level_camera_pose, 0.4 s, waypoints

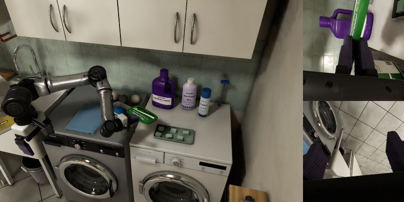R -399 581 569, 7 100 3, -35 6 -94, 94. L -94 819 970, 75 14 65, -9 99 -10, 9. Base. Camera 1006, 0 59 81, 100 0 0
R400645392507600503465506406094 L477705493575514565491599490009 B500500500

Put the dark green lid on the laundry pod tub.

R401645392 L477705492575513565491599490000 B413453521
